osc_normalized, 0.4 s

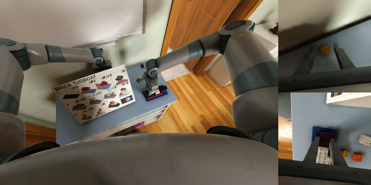R 486 -109 64, -1 0 -100, 96 28 -1, 31. L 712 218 50, 31 2 -95, 6 -100 0, 56. Base. Head -5 61. Camera 122 -5 718, 49 -4 -87, -9 -100 0

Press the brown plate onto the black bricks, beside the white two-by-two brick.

[0.000, 0.000, -0.072, 0.000, 0.000, 0.000, 1.00, -0.003, 0.000, 0.003, 0.000, 0.000, 0.000, 0.12, 0.000, 0.000, 0.000, 0.000, 0.000]
